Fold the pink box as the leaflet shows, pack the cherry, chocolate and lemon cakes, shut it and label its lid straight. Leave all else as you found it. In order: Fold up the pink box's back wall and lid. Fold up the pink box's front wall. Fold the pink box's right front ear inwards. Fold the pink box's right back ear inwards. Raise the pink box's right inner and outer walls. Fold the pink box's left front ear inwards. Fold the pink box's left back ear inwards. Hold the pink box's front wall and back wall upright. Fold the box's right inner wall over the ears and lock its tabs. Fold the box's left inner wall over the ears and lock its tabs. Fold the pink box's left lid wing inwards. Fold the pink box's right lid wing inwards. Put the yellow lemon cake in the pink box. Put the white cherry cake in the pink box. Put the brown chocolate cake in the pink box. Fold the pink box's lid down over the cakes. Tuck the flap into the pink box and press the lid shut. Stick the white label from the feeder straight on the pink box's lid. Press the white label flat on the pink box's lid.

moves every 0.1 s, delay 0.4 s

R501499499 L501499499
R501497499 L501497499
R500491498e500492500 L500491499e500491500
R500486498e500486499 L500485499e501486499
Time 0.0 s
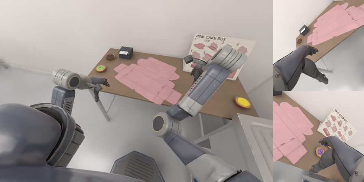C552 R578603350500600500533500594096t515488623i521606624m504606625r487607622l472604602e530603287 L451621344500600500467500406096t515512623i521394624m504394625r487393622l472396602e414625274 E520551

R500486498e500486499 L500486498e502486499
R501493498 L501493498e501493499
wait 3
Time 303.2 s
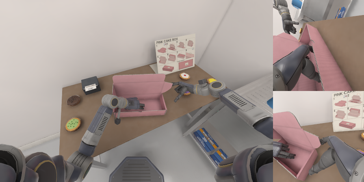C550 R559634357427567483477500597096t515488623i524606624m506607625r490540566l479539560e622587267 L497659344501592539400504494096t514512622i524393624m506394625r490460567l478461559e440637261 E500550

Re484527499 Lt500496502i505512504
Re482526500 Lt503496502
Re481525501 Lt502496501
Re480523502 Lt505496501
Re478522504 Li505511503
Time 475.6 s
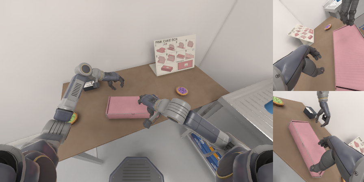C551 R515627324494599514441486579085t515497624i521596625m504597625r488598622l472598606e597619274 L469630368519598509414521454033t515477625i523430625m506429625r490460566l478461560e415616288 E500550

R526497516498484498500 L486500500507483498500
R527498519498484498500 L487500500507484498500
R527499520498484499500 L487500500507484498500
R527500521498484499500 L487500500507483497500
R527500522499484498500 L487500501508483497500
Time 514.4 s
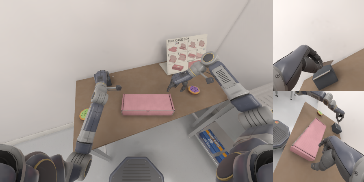C551 R561625356500600500400500499045t515507624i515590626m506544574r490540567l479539560e610589289 L450624385495569572520571433000t516462625i521451623m504450624r490460566l479461560e439637261 E500550

R499501499t500501500i500495500 L528500482502511493500
R499501499i500496500l500500499 L529500482502511493500
R500501499t501511498i501486498m500500498r500501498l500500498 L528500482502510493500
R500501499t501503499i500496499m500499500r500500499l500500499 L529500482502510493500
R499501499t500499500i499502500m500500501 L529500482503511493500
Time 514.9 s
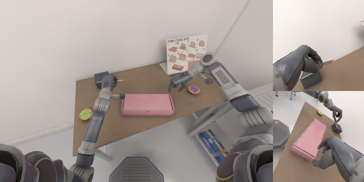C551 R561626356500600500400500499027t515518624i515576625m506544574r490540567l479539560e610590289 L467624375518565574516572432000t516462625i521451623m504450624r490460566l479461560e443639250 E500550

R499501499r500500501l500500501 L529500482503511493500
R499501499 L528501483503510494500
R499502499i500501500 L529502482503508495500
L529502481504507495500
R499501499 L528504482504506497500
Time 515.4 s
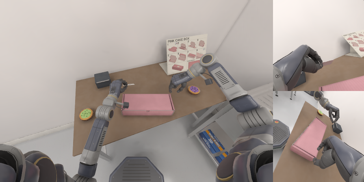C551 R561627356500600500400500499020t515522624i515571625m506544574r490540566l479539559e610590289 L485624365541558570512573433000t516462625i521451623m504450624r490460566l479461560e448639241 E500550

R499501499 L526505483505503498500
R499501499 L523505484505501499500
L521506485504501500500e489500499
R500500499 L520505486504501500500e489500502
R499501499 L524505483505501500500
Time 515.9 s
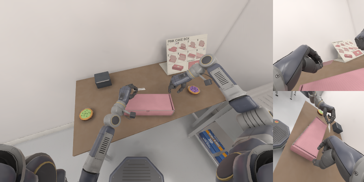C551 R561628356500600500400500499023t515520624i515573625m506544574r490540566l479539560e610591289 L501625356555549568509577437000t516462625i521451623m504450624r490460566l479461560e449638234 E500550

R499501499 L527506481506500499500
L520504486504500499500
L508501494
hold
hold
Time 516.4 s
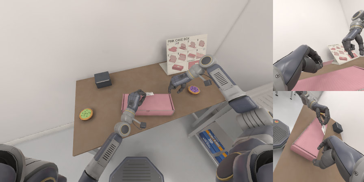C551 R561629356500600500400500499023t515520624i515573625m506544574r490540566l479539560e610591288 L515628347556543571509582444000t516462625i521451623m504450624r490460566l479461560e445637233 E500550

hold
hold
hold
L498499500
hold
hold
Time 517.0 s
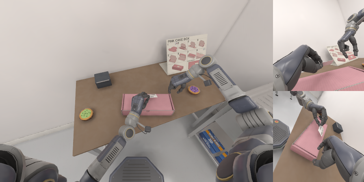C551 R561629356500600500400500499023t515520624i515573625m506544574r490540566l479539560e610591288 L518629345556541572509584446000t516462625i521451623m504450624r490460566l479461560e444638234 E500550

hold
L499505500496503501500
L498510502492507502500
L498512503491507502500
L498512502493506501500
L498510501496504501500
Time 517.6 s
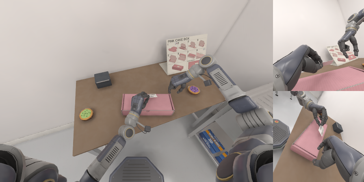C551 R561629356500600500400500499023t515520624i515573625m506544574r490540566l479539560e610591288 L518629346556541572509584446000t516462625i521451623m504450624r490460566l479461560e444638234 E500550

L499508499
L499505499
L499501499
hold
hold
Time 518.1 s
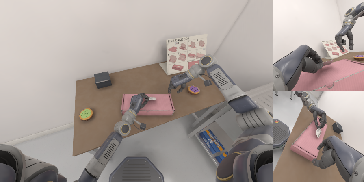C551 R561629356500600500400500499023t515520624i515573625m506544574r490540566l479539560e610591288 L518636346562551560500576435000t516462625i521451623m504450624r490460566l479461560e444638234 E500550

R482502499496503500500 L500500499
R465505500491506501500
R458506500488507501500e483500520 L499502499
R459506500488507501500e483499519 L499503498
R460505500489507501500e481501518 L500503497
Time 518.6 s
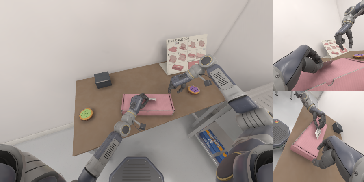C551 R561629356500600500400500499023t515520624i515573625m506544574r490540566l479539560e610591288 L518637347562552560500576435000t516462625i521451623m504450624r490460566l479461560e443638235 E500550

R460505499489507501500e480503517 L499503497
R461506499489506501500e479503516
R464508498490506502500e480504514
R476512495494504501500
R489515492497502500500
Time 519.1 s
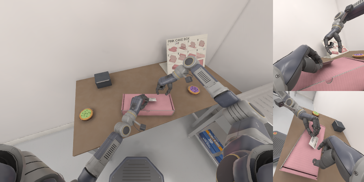C551 R541633355497598479401499512023t515520624i515573625m506544574r490540566l479539560e601592298 L518638346562551560500576435000t516462625i521451623m504450624r490460566l479461560e442638235 E500550

R497513492
R500511495
R500509497 L500500499
R500507498
R500507498 Li499495502m500497500
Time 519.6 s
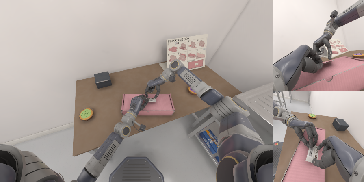C551 R525638353493593465402501520023t515520624i515573625m506544574r490540566l479539560e593595302 L518639346562551560500576435000t516462625i521451623m504450624r490460566l479461560e442638234 E500550

Li499493502m500497500
Ri499502501 Li499493502
Rt500504500i500499500 Lt502495498i500497500
Rt500508499i500494499m500500497r500500497l500501498 Lt503496499i501502499
Rt500509499i500493499l501500497 Li501504499
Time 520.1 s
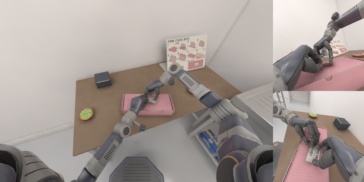C551 R525642353492593465402500521024t515519624i516572625m506544574r490540566l479539560e593597302 L518639346562552560500576435000t515463625i521450624m504450623r490460566l479461560e442638235 E500550

Ri500494499m500500497r500500497l501500497 L500498499
R500505498500497500500t499504500i499497500m500500497r500500497l501501498 L501499498500497500500m500501500
R500505498500495500500t499501500i499501500m500500497r500500497l500500498 L501499497500495500500i500503499
R499505498500494500500t499498500i500504501m500500497l500501498 L501499498500494500500t502496499
R499505498500494500500m500500499r500501499 L502500498500495500500i499503499
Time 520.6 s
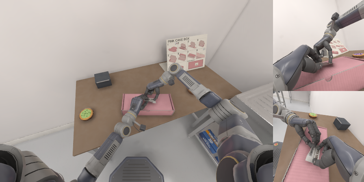C551 R525642353492593465402500521019t516522624i516569624m506544572r490540564l479539558e593597302 L518639346562551560500576435001t515462624i521446625m504447623r490460566l479461560e442638235 E500550

R500504498t498497501i499505502m500500501r500501500l500500501 L501501498500497500500i499503499m500502499
R500504498t498496501i499505501r500501502 Lm500503499
Ri499506501m500500502l500499502
Rm500500502r500500502 Li500502500m501503499
Rm500500502l500500501 Li500501500
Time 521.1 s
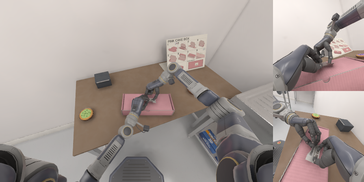C551 R525642353495593464401500513014t518526623i516566624m506544568r490540561l479540555e591597304 L518639346556551565505576435000t515462625i521448624m504447624r490460566l479461560e444638234 E500550

Rt498496501m500500502r500500501l501500501
R500504498500499499500r500500501
R500504498500498499500i499504501 L501499499500498500500e504500499
R501505499500497500500m500500501l500500501 L501499499500497500500
R501505499500496500500r500500501 L501500499500496500500
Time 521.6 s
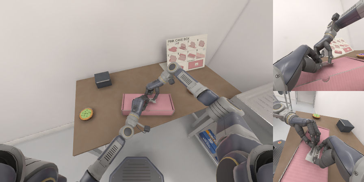C550 R525642353495593464401499512015t517526624i516568624m506544571r490541563l478539557e591597304 L519639345556551565506576435000t515462624i520449625m505448624r490460566l479461560e444638233 E500550

R501505499500496499500 L502500498500497500500
L501500499500498500500
hold
R501505498
hold
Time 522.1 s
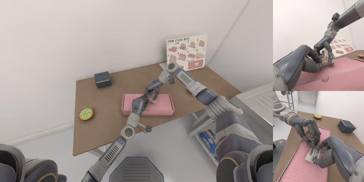C550 R525642353497593464400499508016t518525624i516569625m506544572r490541564l479539558e589596305 L519639345553551567509576435000t515462624i520449624m505449624r490460566l479461560e445638233 E500550

hold
Lt499500500i499496501m500496500
Lt499500500m501496500
Lt501500500i499496500m501496500
Lt501500500i500496500m501495500
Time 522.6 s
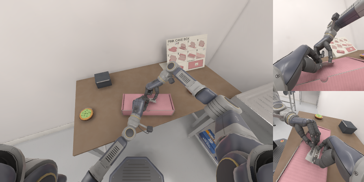C550 R525642353498593464400500506017t517525624i516569625m506544573r490541565l479539558e589596306 L519639345552551568510576435000t515462624i520449624m505449624r490460566l479461560e445638233 E500550

Li500496500m500495500
Li501496500m500494501
Li501496500m500493502
Li501496500m500493502
Li500496500
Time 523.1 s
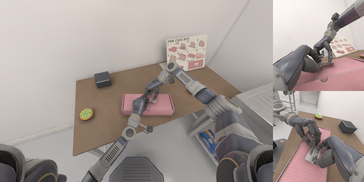C550 R525642353498593464400500506017t517525624i516569625m506544573r490541565l479539558e589596305 L519639345552551568510576435002t514461624i519444625m506444624r490460566l479461560e445638233 E500550

Li500497500
hold
hold
hold
hold
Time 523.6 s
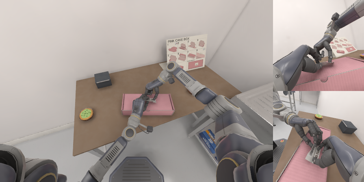C550 R525642353498593464400500506017t517525624i516569625m506544573r490541565l479539558e589596305 L519639345552551568510576435010t514461624i521438625m506434626r490460566l479461560e445638233 E500550

hold
L501500499
hold
hold
hold
L500500500
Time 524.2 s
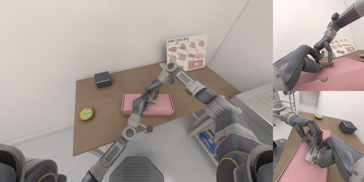C550 R525642353498593464400500506017t517525624i516569625m506544573r490541565l479539558e589596305 L519639345552551568510576435012t514461624i520436625m506433626r490460566l479461560e445638233 E500550

Le504500498
hold
Le507499495
Le510499494
Le509499494
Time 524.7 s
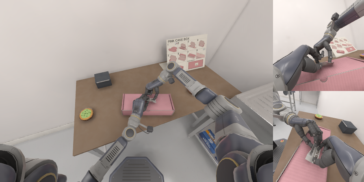C550 R525642353498593464400500506017t517525624i516569625m506544573r490541565l479539558e589596305 L519639345552551568510576435012t514461624i520436625m506433626r490460566l479461560e445638233 E500550

Le508499495
Le509498495
Le509498495
Le509498495
L499498495
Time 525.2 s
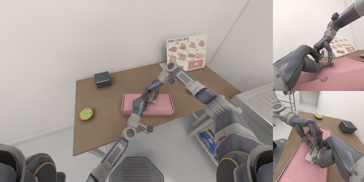C550 R525642353498593464400500506017t517525624i516569625m506544573r490541565l479539558e589596306 L519639345552552568510576435012t514461624i520436625m506433626r490460566l479461560e450637230 E500550

L496493485
L490488480499501501500
L480485484497503506500
Rt497496500i499503500m500500502r500499501l500500501 L473485491496504511500
L473486495495505513500
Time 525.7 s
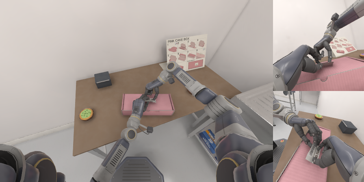C551 R525642352498593464400500506017t518525624i516570625m506544573r490541565l479539558e589596305 L519639344552552568509576435014t514464625i520436625m506433626r490460566l479461560e454636227 E500550

Rt497495500 L473487498494506514500e526493497
Ri499504501 L473488498493507514500e510502509
Rt496494501i499504501 L473488497493506514500e496509516
Ri499505501 L473488497494506514500
Rt495494501 L473488498494506514500
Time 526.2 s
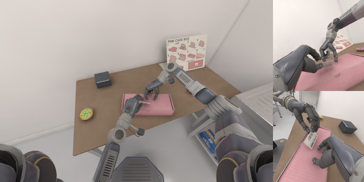C550 R525642353498593464400500506019t517523624i515571625m506543574r490540566l479539559e589596306 L507632338547565560493571430012t515462624i520436625m506433626r490460566l479461560e464630214 E500550

Rt495493501i499506502 L474488498494506514500
Ri499507502 L478491498494505511500
L489495498497503506500
Rt495493500i499508501
L501500499500500500500
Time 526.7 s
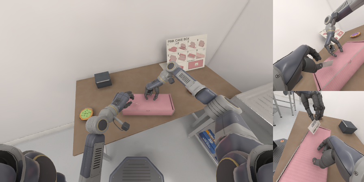C550 R525642353498593464400500506019t517523624i515571625m506544574r490540566l479539559e589596306 L491625336533582547467556425012t515462624i520436625m506433626r490460566l479461560e462634224 E500550

Rt495494500i499509500
Ri499509500
Ri499509500
R501502499t498503500i499497500 L503500501500499498500
R503494500t500505500i500492500 L510501504502497494500
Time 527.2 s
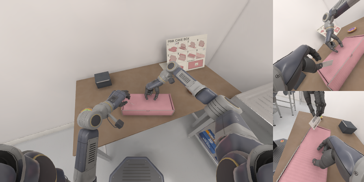C550 R525642353498593464400500506022t515520624i515571626m506544574r490540566l479539559e589596306 L487624335527586543460551424012t515462624i520436625m506433626r490460566l479461560e456637232 E500550

R507487502501502500500i500489500 L517501507503495490500
R514485503502507500500t501505500i500493500e515494493 L520501507503494488500
R520488503502511500500t501504500i500496500e520496488 L520500506504495488500
R522491503502513500500t500504500 L520501506504495488500
R522493504502514500500i501495499 L520501508503494487500
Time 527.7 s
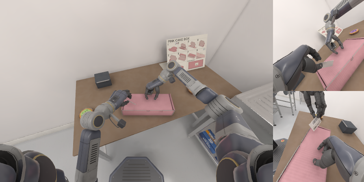C551 R526640352498593464400501506020t514522624i515571626m506544574r490540566l479539559e589595305 L490624337531584545466554423012t515462624i520436625m506433626r490460566l479461560e457637230 E500550

R522494504502515499500t502516495i503482494m500500497r500501498l500500498 L518501509503494488500e511496494
R519495503502512499500t500502500i500500499m500500499r500500501l501500500 L518502508504494488500e513495494
R510497500501506500500i499505501m500500501l500500501 L520504506504495488500
Rm500500502 L520505505504496490500
Rm500500501 L516507503503497493500
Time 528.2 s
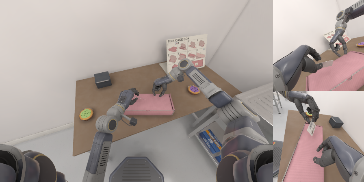C551 R537635355491595469404500529010t515528624i516563625m506544574r490540566l479539559e599594298 L502624342545572554488564424012t515462624i520436625m506433626r490460566l479461560e461635225 E500550

L513510501502498496500
L512511499502499498500
L511511499
L510512499502500500500
L507510499
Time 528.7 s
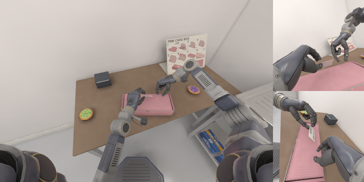C551 R540634356488595471407500537009t515530624i515564625m506544575r490540567l478539560e603595294 L512627345552560561505569428012t515462624i520436625m506433626r490460566l479461560e467633222 E500550

L503505498
hold
hold
L499499499
hold
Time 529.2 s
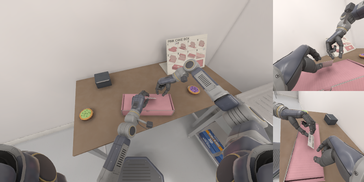C551 R540634356488595471407500537009t515530624i515564625m506544575r490540567l478539560e603595294 L518633345552558563506571430012t515462624i520436625m506433626r490460566l479461560e467633222 E500550

hold
R498500499 L498499499
hold
hold
hold
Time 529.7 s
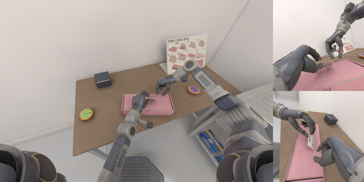C551 R540634356488595471407500537009t515530624i515564625m506544575r490540567l478539560e603595294 L518633345552558563506571430012t515462624i520436625m506433626r490460566l479461560e467632222 E500550

hold
hold
hold
Le496502502
hold
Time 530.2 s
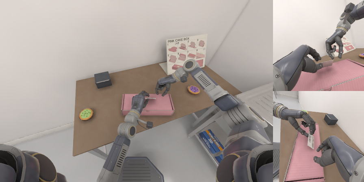C551 R540634356488595471407500537009t515530624i515564625m506544575r490540567l478539560e602595294 L518633345552558563506571430012t515462624i520436625m506433626r490460566l479461560e467632222 E500550

Le495502503
hold
L500502499501499500500
L500505498
L501506497499499500500
L500506496497499499500
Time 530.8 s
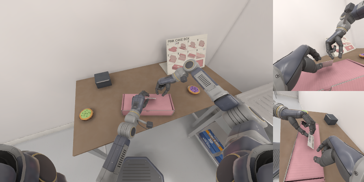C551 R540634356488595471407500537009t515530624i515564625m506544575r490540567l478539560e602595294 L518633345552558563506571430012t515462624i520436625m506433626r490460566l479461560e465633223 E500550

L499505496495499499500
L499505497493500500500
L499505497493500500500
L499505498494500500500e501500502
Le499502503
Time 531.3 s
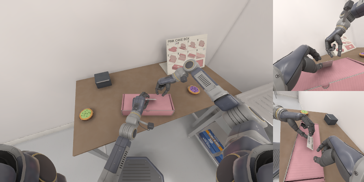C551 R540634356488595471407500537009t515530624i515564625m506544575r490540567l478539560e602595294 L519635345551558563508570429012t515462624i520436625m506433626r490460566l479461560e467632221 E500550

L499500499499500500500
hold
hold
R488500496497503501500 L498500499500503500500
R476500492494506503500 L498500500500506500500
